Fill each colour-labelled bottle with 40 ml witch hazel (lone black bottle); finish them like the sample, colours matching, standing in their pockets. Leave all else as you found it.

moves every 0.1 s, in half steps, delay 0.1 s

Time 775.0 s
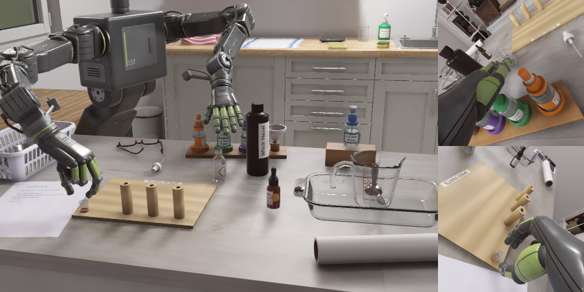C519 R418614508500600500598500479032t515523625i524570626m507571625r490540566l479539559e368558581 L498616607501599486492514599030t556396574i527357597m505347602r483355597l460378585e517543705

hold
hold
hold
hold
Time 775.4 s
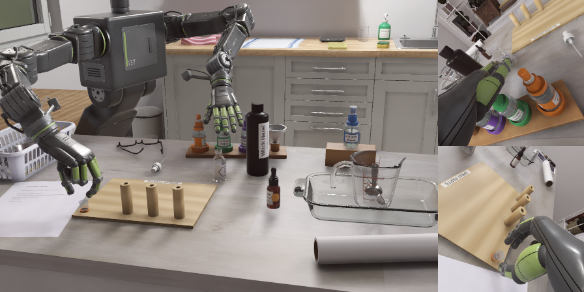C519 R418614509500600500598500478032t515523625i524570626m507571625r490540566l479539559e368558581 L498616607501599486492514599030t556396574i527357597m505347602r483355597l460378585e517543705

hold
hold
hold
hold
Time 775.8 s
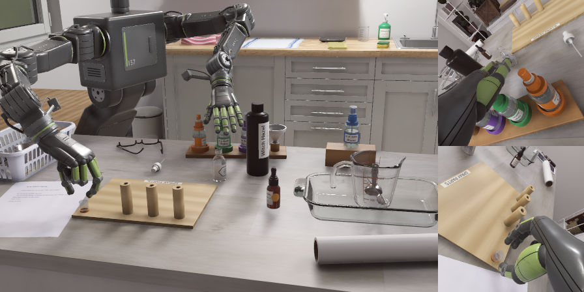C519 R418614509500600500598500478032t515523625i524570626m507571625r490540566l479539559e368558581 L498616607501599486492514599030t556396574i527357597m505347602r483355597l460378585e517543705

hold
hold
hold
L500500502
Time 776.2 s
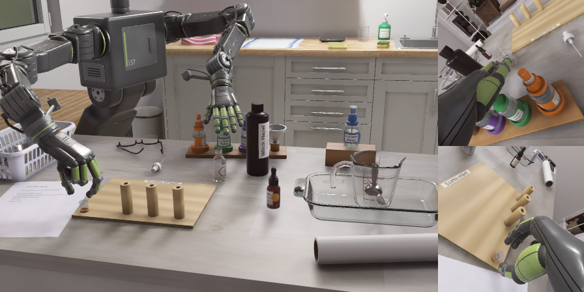C519 R418614509500600500598500479032t515523625i524571626m507571625r490540566l479539559e368558581 L498616607501599486492514599030t556396574i527357597m505347602r483355597l460378585e517543705

L500502502
L500504504
L500504504
L500506504
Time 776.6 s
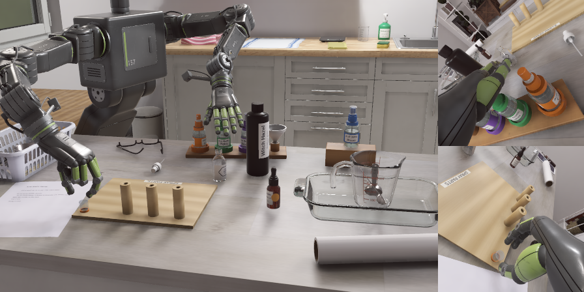C519 R418614509500600500598500479032t515523625i524570626m507571625r490540566l479539559e368558581 L498617607501599486492514599030t556396574i527357597m505347602r483355597l460378585e517544705

L498506502
L498506502
L499510504
L499512504
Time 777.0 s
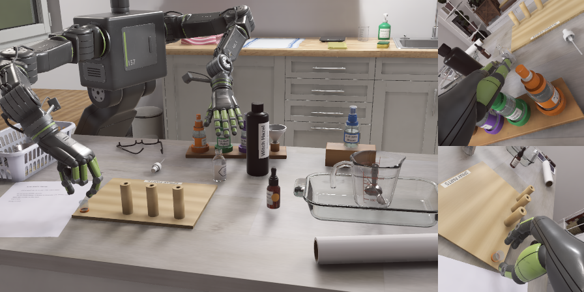C519 R418614509500600500598500479032t515523625i524571626m507571625r490540566l479539559e368558581 L498618606501599486492514599030t556396574i527357597m505347602r483355597l460378585e517545705

L499516504
L499520504m499500500
L499522506
L499526506
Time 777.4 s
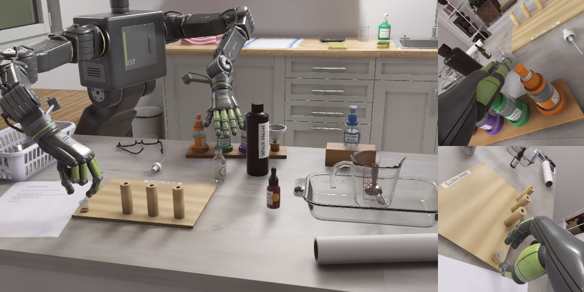C519 R418614509500600500598500479032t515523625i524570626m507571625r490540566l479539559e368558581 L498618606502599485492515599030t556396574i527357597m505347602r483355597l460378585e517546705

L499530506
L500498502500500500500
L499498504502500502500
L498502502502500502500
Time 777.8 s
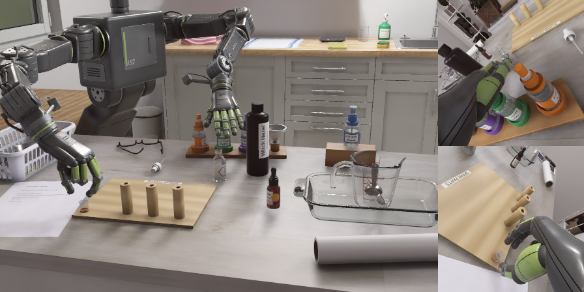C519 R418614509500600500598500479032t515523625i524570626m507571625r490540566l479539559e368558581 L498618606502599484492516598030t556396574i527357597m504347602r483355597l460378585e517546705

hold
Lm501500500
hold
L499500506502500500500
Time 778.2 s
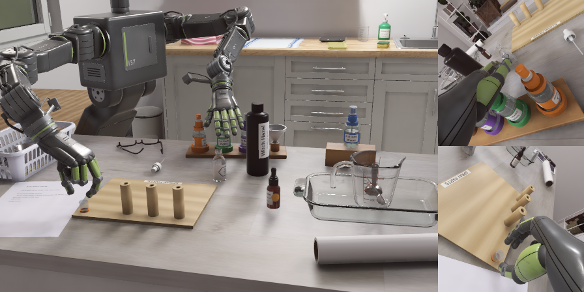C519 R418614509500600500598500478032t515523625i524570626m507571625r490540566l479539559e368558581 L498618606501599485492515599030t556396574i527357597m504347602r483355597l460378585e517546705

L499496506
L499490504502500502500
L499480504
L499472504
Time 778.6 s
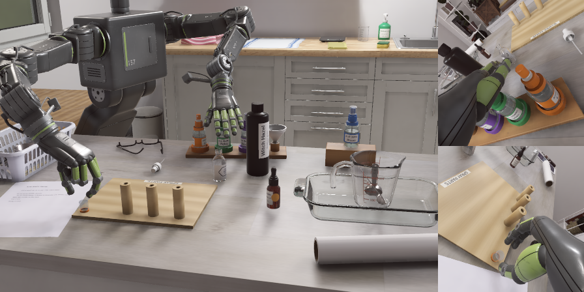C519 R418614509500600500598500479032t515523625i524570626m507571625r490540566l479539559e368558581 L498618607501599486492514599030t556396574i527357597m505347602r483355597l460378585e517545705

L499478504
hold
hold
hold
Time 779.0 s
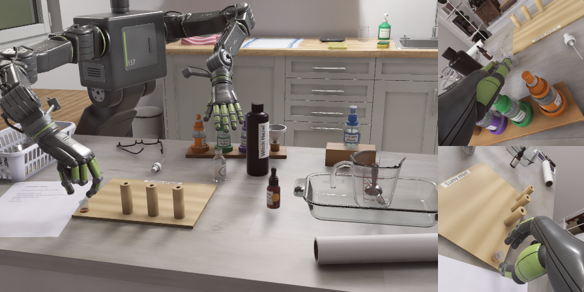C519 R418614509500600500598500479032t515523625i524570626m507571625r490540566l479539559e368558581 L498614607501599486492514599030t556396574i527357597m505347602r483355597l460378585e517543706

hold
hold
hold
hold
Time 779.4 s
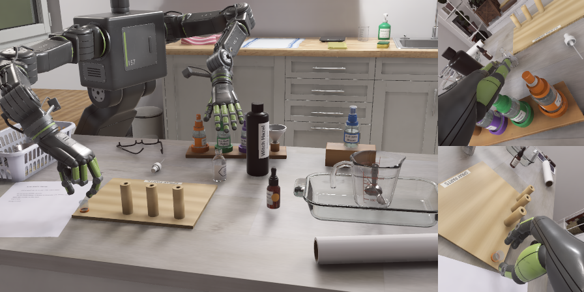C519 R418614509500600500598500479032t515523625i524570626m507571625r490540566l479539559e368558581 L498614607501599486492514599030t556396574i527357597m505347602r483355597l460378585e517543706

hold
hold
hold
hold
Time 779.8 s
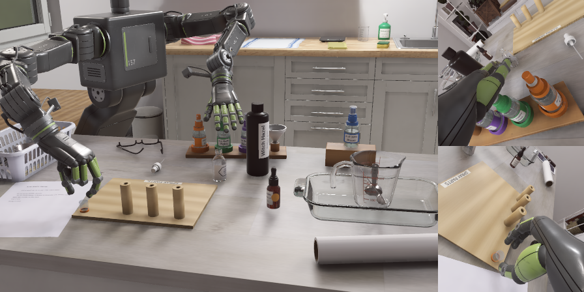C519 R418614509500600500598500479032t515523625i524570626m507571625r490540566l479539559e368558581 L498614607501599486492514599030t556396574i527357597m505347602r483355597l460378585e517543706

hold
R501504506
R501514506
R501524506
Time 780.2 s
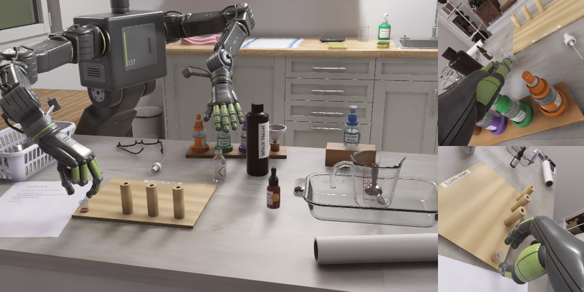C519 R418615509500600500598500479032t515523625i524571626m507571625r490540566l479539559e368558581 L498614607501599486492514599030t556396574i527357597m505347602r483355597l460378585e517543706

R501530506500500500500
R501526506
R499518504
hold
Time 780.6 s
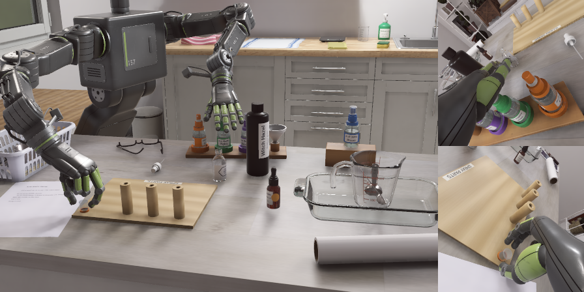C519 R418621509500600500598500479032t515523625i524571626m507571625r490540566l479539559e369561581 L498614607501599486492514599030t556396574i527357597m505347602r483355597l460378585e517543706

hold
R500496504
hold
hold
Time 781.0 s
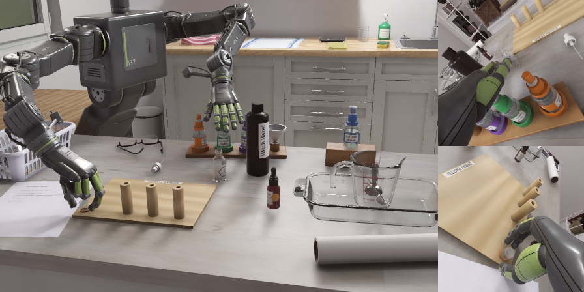C519 R418622509500600500598500479032t515523625i524570626m507571625r490540566l479539559e369561581 L498614607501599486492514599030t556396574i527357597m505347602r483355597l460378585e517543706

hold
hold
hold
hold
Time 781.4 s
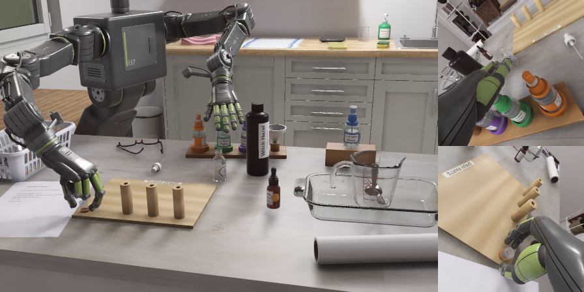C519 R418623509500600500598500479032t515523625i524570626m507571625r490540566l479539559e369561581 L498614607501599486492514599030t556396574i527357597m505347602r483355597l460378585e517543706

hold
hold
hold
hold
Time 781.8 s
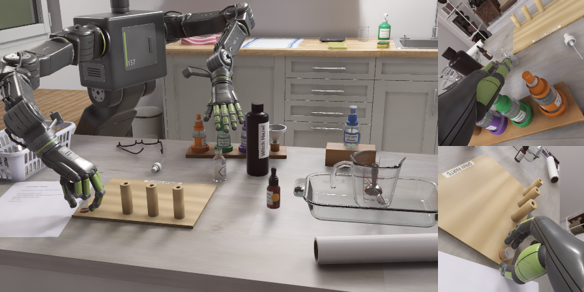C519 R418623509500600500598500479032t515523625i524570626m507571625r490540566l479539559e369561581 L498614607501599486492514599030t556396574i527357597m505347602r483355597l460378585e517543706

hold
Rt500506500i500494500m500495500 L504490503498502498500
L513480504494506499500
R499496504500498500500i500494500m500495500 L523468507488512499500
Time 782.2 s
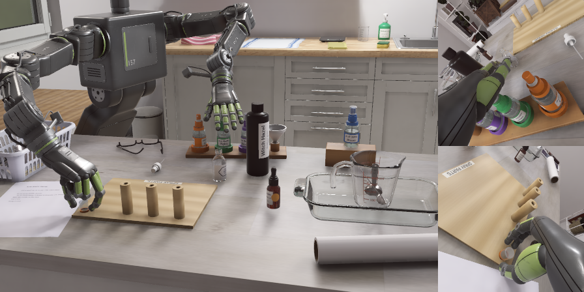C519 R418623509500600500598500479032t515523625i524570626m507571625r490540566l479539559e369561581 L498614607501599486492514599030t556396574i527357597m505347602r483355597l460378585e517543706

Rt500505500i500494500m500495500 L533464508486516500500e514488529
R501496506t500504500i500494500m500495500 L549476508484516500500e513496527
R500496504500498500500t500504500i500494500m500495500 L560492509484516500500e518520530
Rt500500499i500499499m500495500 L549502508486512502500
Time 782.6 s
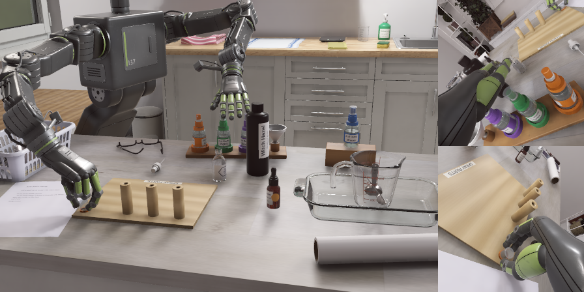C519 R418622509500600500598500480016t515531625i524562626m507563625r490540566l479539559e369561580 L506607607499597476503524597030t556396574i527357597m505347602r483355597l460378585e520541712

R500494504i499499499m500495500 L531502504490508501500
R501484506m500495500 L513502504496504499500
R499472506t500507499i499496499m500499499
R506462517t501514497i499493498m499498498r500500498l500500498
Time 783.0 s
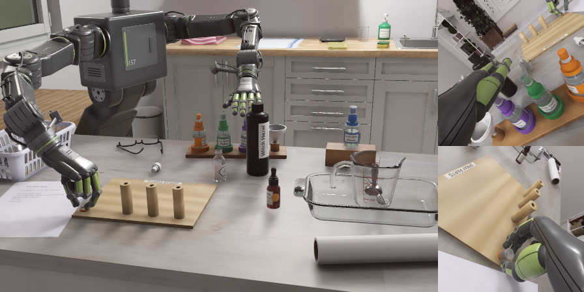C519 R419621509500600500598500480015t515529624i524561625m507558626r490540566l479539559e370561580 L514608608497595469509531595030t556396574i527357597m505347602r483355597l460378585e524548717

R516460532t501513497r500500497
R520464536t501512497i499493498m500496498l501500497
R523468538500498500500t501512497i499492498m500495498r500500497l501501497
R532464550r500500497
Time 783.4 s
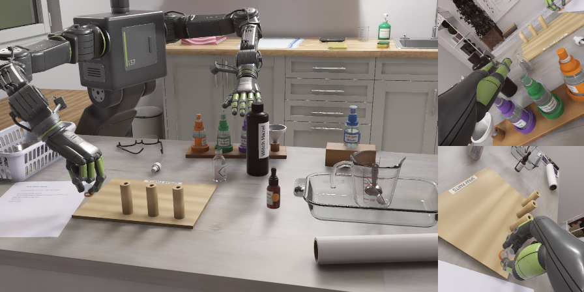C519 R421614514500600500598500480012t515532624i524560625m506559625r490540563l479539557e363558582 L513608608498595469509531595030t556396574i527357597m505347602r483355597l460378585e524548717

R545456569500498498500t502512497l500500498
R552452582t502513496i498492497r500500497l500500498
R555456588502498498500t502514495i498491497m500494497l500500498
R555464588t502516495i498490497r500501497l500501498
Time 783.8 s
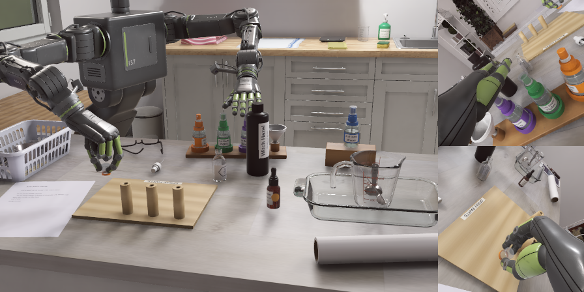C519 R429607525501600500598499482012t515532624i525560626m506559625r490540561l479540555e356555585 L514608608498595469509531595030t556396574i527357597m505347602r483355597l460378585e524548717

R553472584t502517495m500493497l500501498
R555474584i497489496r500501498
R555476586502498498500r500501498l500501499
R557480590502496498500t502515495i498490496m499494497l500501499e515490494 Le498502498
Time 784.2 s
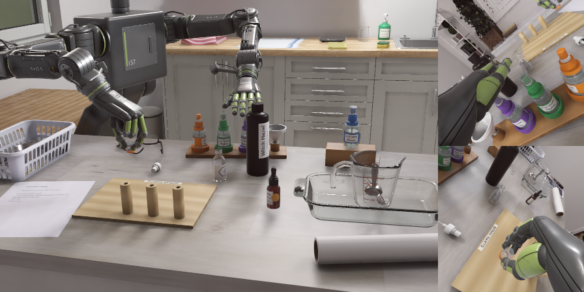C519 R443599545501600501598499482011t515533624i524560626m506558625r490541558l478541552e354555585 L514608608498595469509531595030t556396574i527357597m505347602r483355597l460378585e523548717

R560482593t502513496i498491497m500495498r500501499
R560484593500498498500t502512496i499492497m500496498r499502499
R560488595
R560486595502498498500
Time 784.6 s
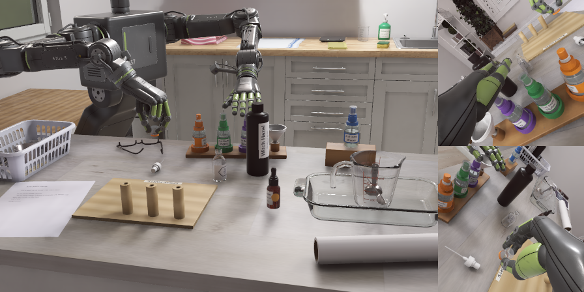C519 R454596562502600501599498484012t515532624i524560626m506558625r490542556l478542551e358553584 L514608608498595469509531595030t556396574i527357597m505347602r483355597l460378585e523548717

R560486597
R560488595502498498500e561490485
R560488593t502512497e567486486
R557488588e573484489
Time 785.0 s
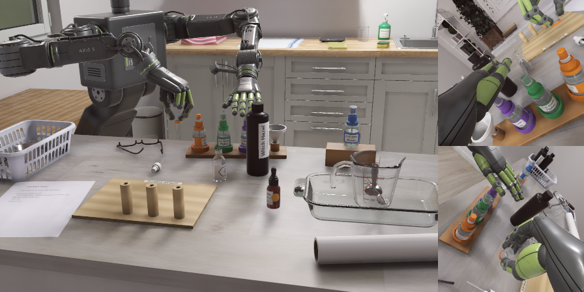C519 R468594583503600501599497486012t515532624i525560625m506558625r489543556l478542551e369552580 L514608608498595469509531595030t556396574i527357597m505347602r483355597l460378585e523547717

R550490579500498500500
R535490558m500497499
R520492536
R508496517502500498500
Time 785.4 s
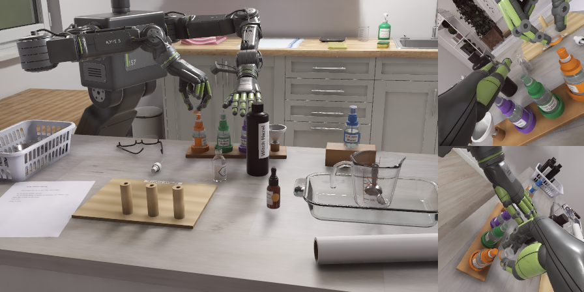C519 R481592601503600502599497487012t515532624i525560625m506558625r489543556l478542551e383549579 L514608608498595469509531595030t556396574i527357597m505347602r483355597l460378585e523548717

hold
R498498502
hold
hold
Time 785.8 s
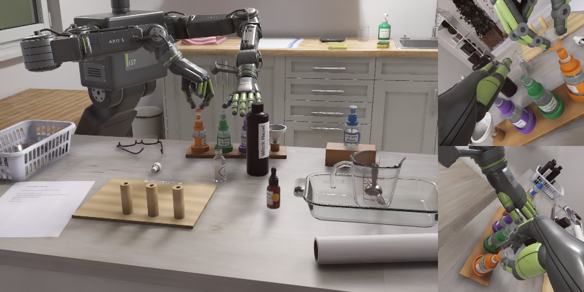C519 R482592603504600503599496487012t515532624i525560625m507558625r489543556l478542551e384549578 L513608608498595469509531595030t556396574i527357597m505347602r483355597l460378585e523548717

hold
hold
hold
hold
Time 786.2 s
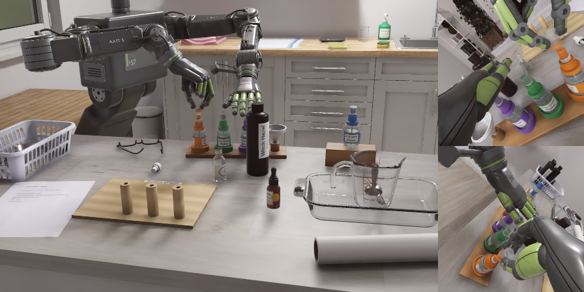C519 R482592603504600503599496487012t515532624i525560625m507558625r489543556l478542551e384549578 L514608608498595469509531595030t556396574i527357597m505347602r483355597l460378585e523548717

hold
Rt503512496i498491497
hold
hold
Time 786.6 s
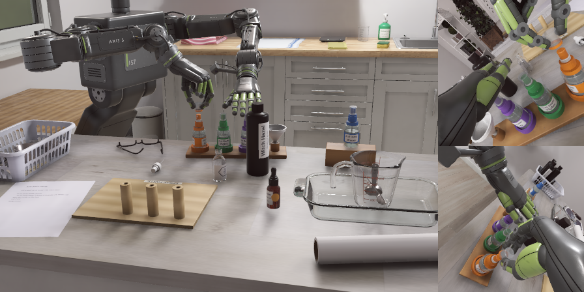C519 R482592603504600503599496487012t515532624i525560625m507558625r489543556l478542551e384549578 L514608608498595469509531595030t556396574i527357597m505347602r483355597l460378585e523548717

hold
hold
hold
hold
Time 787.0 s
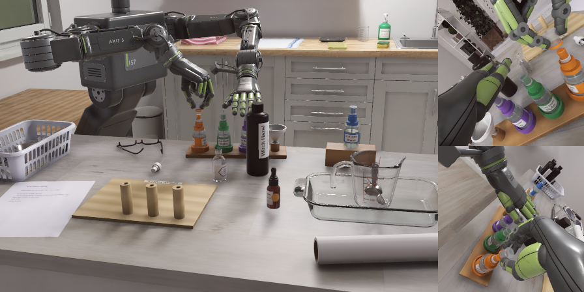C519 R482592603504600503599496487012t516532624i525560625m507558625r489543556l478542551e384549578 L514608608498595469509531595030t556396574i527357597m505347602r483355597l460378585e523548717

hold
hold
hold
hold
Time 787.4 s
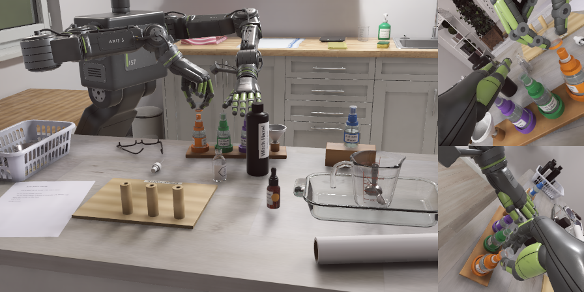C519 R482592603504600503599496487012t516532624i525560625m507558625r489543556l478542551e384549578 L514608608498595469509531595030t556396574i527357597m505347602r483355597l460378585e523548717

hold
Rt501512497i497490497
hold
hold
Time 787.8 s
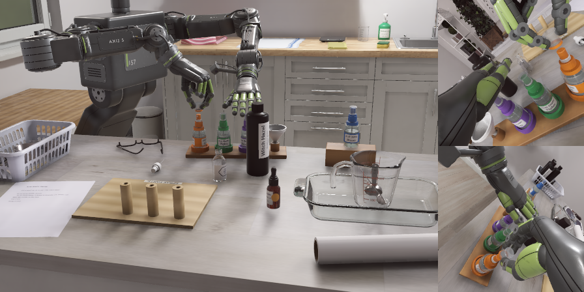C519 R482592603504600503599496487012t516532624i525560625m507558625r489543556l478542551e384549578 L514608608498595469509531595030t556396574i527357597m505347602r483355597l460378585e523548717

hold
hold
hold
hold
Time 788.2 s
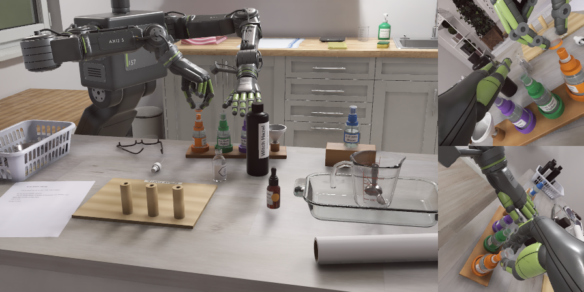C519 R482592603504600503599496487012t515532624i523560626m507558625r489543556l478542551e384549578 L514608608498595469509531595030t556396574i527357597m505347602r483355597l460378585e523548717

hold
hold
hold
hold
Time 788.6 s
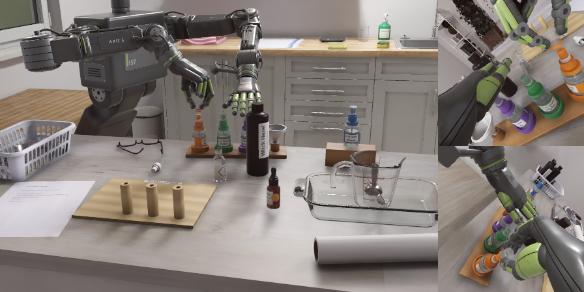C519 R482592603504600503599496487012t515532624i523560626m507558625r489543556l478542551e384549578 L514608608498595469509531595030t556396574i527357597m505347602r483355597l460378585e523548717

hold
hold
hold
hold
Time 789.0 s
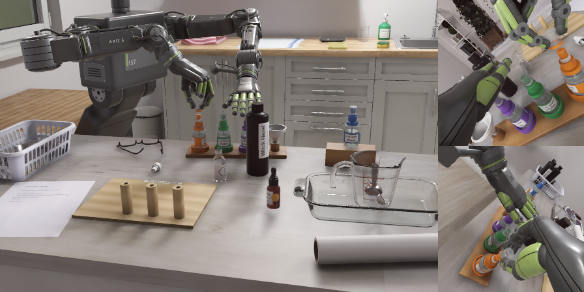C519 R482592603504600503599496487012t515532624i523560626m507558625r489543556l478542551e384549578 L514608608498595469509531595030t556396574i527357597m505347602r483355597l460378585e523548717

hold
hold
hold
hold
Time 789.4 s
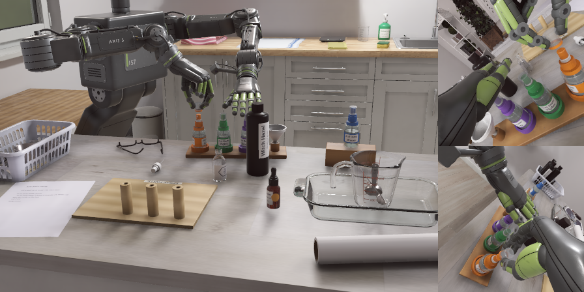C519 R482592603504600503599496487012t515532624i523560626m507558625r489543556l478542551e384549578 L514608608498595469509531595030t556396574i527357597m505347602r483355597l460378585e523548717

hold
hold
hold
hold
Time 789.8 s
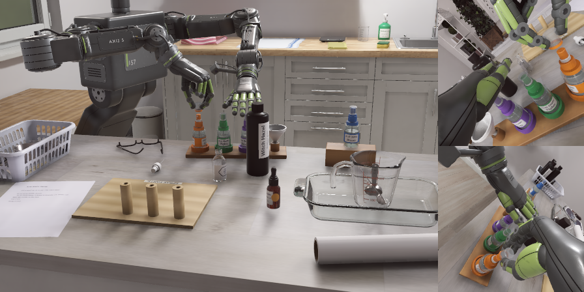C519 R482592603504600503599496487012t515532624i523560626m507558625r489543556l478542551e384549578 L514608608498595469509531595030t556396574i527357597m505347602r483355597l460378585e523548717

hold
hold
hold
hold
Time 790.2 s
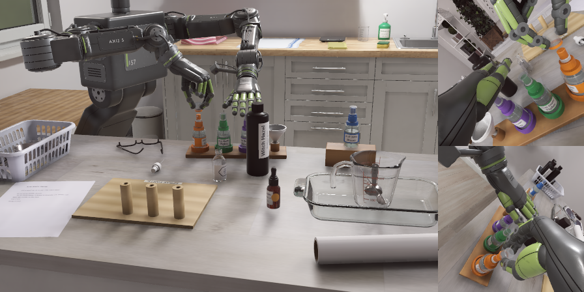C519 R482592603504600503599496487012t515532624i523560626m507558625r489543556l478542551e384549578 L514608608498595469509531595030t556396574i527357597m505347602r483355597l460378585e523548717

hold
Rt501512497m500498500
hold
hold
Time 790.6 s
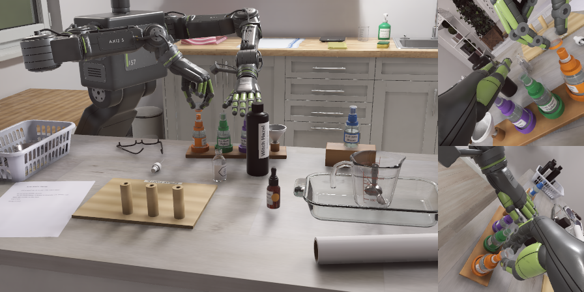C519 R482592603504600503599496487012t515532624i523560626m507558625r489543556l478542551e384549578 L514608608498595469509531595030t556396574i527357597m505347602r483355597l460378585e523548717

hold
R499500504498500500500
R499502504496500502500
R499504506494500503500
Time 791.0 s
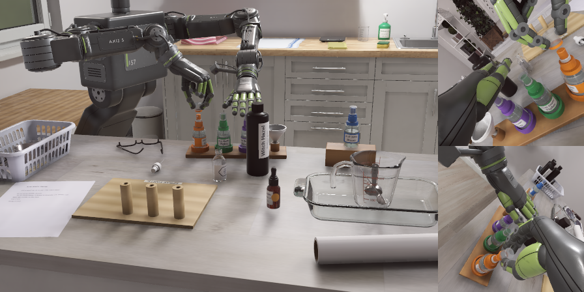C519 R482592603504600502599496487012t515532625i523560626m507559626r489543556l478542551e384549578 L514608608498595469509531595030t556396574i527357597m505347602r483355597l460378585e523548717

R499504508494500501500
R499504508496500500500
R499502504
R498500502
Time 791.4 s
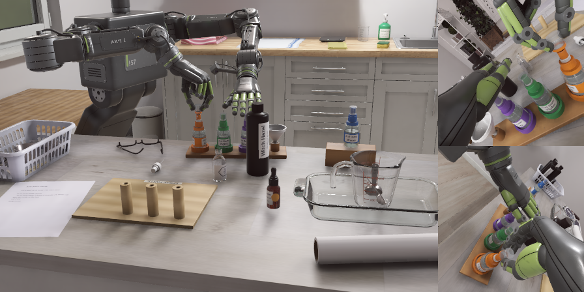C519 R482593604503600499599497487012t515532625i523560626m507559626r489543556l478542551e386549578 L514608608498595469509531595030t556396574i527357597m505347602r483355597l460378585e523548717

R498502502
R498506502
R500508504
R500508504
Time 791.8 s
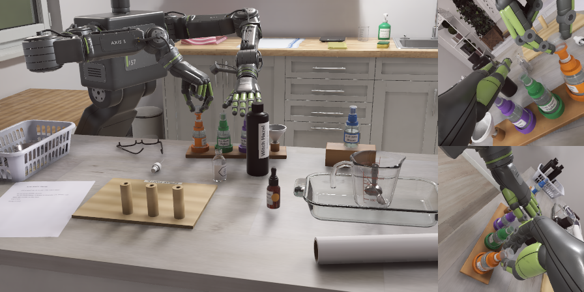C519 R482594604503600499599497487012t515532625i523560626m507559626r489543556l478542551e386550578 L514608608498595469509531595030t556396574i527357597m505347602r483355597l460378585e523548717

R500508504
R498508502
R498510502
R499510504
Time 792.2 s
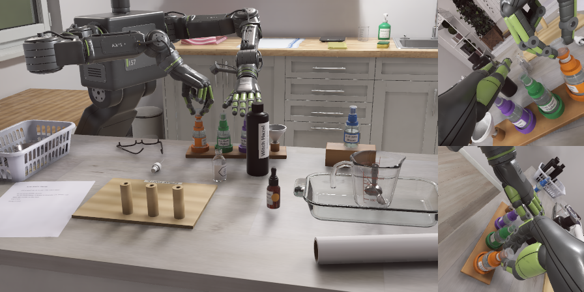C519 R482596604503600499599497487012t515532625i523560626m507559626r489543556l478542551e386550578 L514608608498595469509531595030t556396574i527357597m505347602r483355597l460378585e523548717

R499510504
R500508502m500497498
R500508502
hold
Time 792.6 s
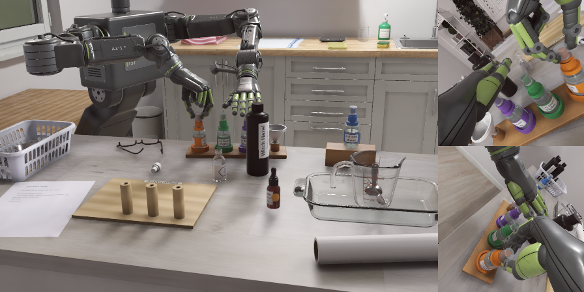C519 R482599604503600499599497487012t515532625i523560626m507558625r489543556l478542551e386552578 L514608608498595469509531595030t556396574i527357597m505347602r483355597l460378585e523548717

R498496502t502514496i498489496m500496499
hold
R500498502
hold
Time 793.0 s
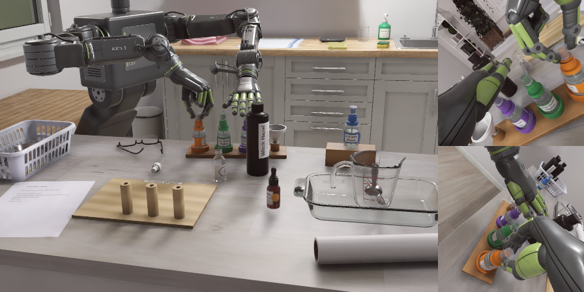C519 R482599604503600499599497487012t515532625i523560626m507558625r489543556l478542551e386552578 L514608608498595469509531595030t556396574i527357597m505347602r483355597l460378585e523548717

hold
hold
Rt502512497i499491497m499498499
hold
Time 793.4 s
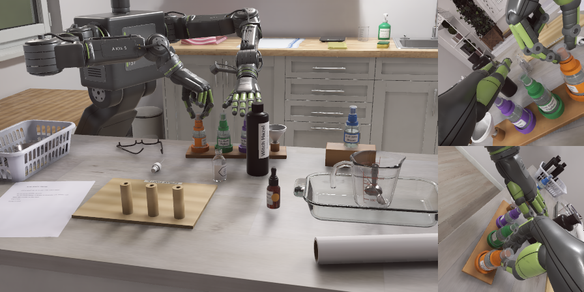C519 R482599604503600499599497487012t515532625i523560626m507558625r489543556l478542551e386552578 L514608608498595469509531595030t556396574i527357597m505347602r483355597l460378585e523548717

hold
Rt502511497
hold
hold
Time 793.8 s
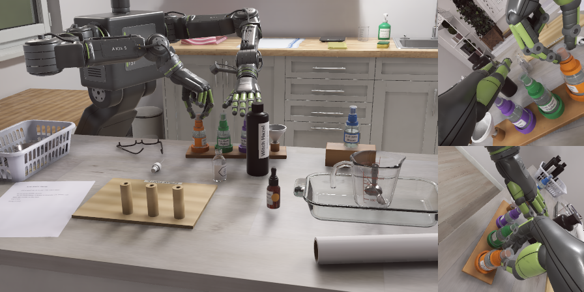C519 R482599604503600499599497487012t515532625i524559626m506558625r489543556l478542551e386552578 L514608608498595469509531595030t556396574i527357597m505347602r483355597l460378585e523548717

hold
hold
hold
hold
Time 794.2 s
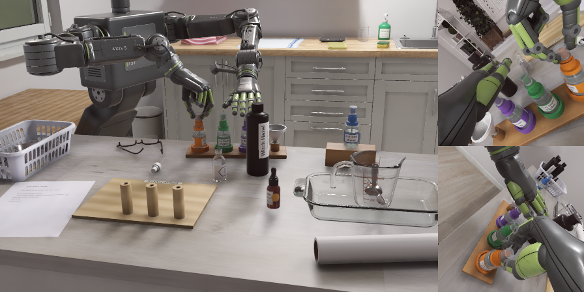C519 R482599604503600499599497487012t515532625i524559626m506558625r489543556l478542551e386552578 L514608608498595469509531595030t556396574i527357597m505347602r483355597l460378585e523548717

hold
hold
hold
hold
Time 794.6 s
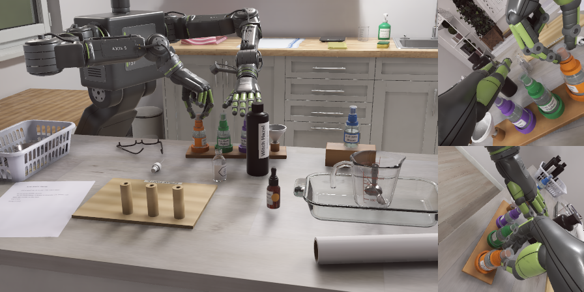C519 R482599604503600499599497487012t515532625i524559626m506558625r489543556l478542551e386552578 L514608608498595469509531595030t556396574i527357597m505347602r483355597l460378585e523548717

hold
hold
hold
hold
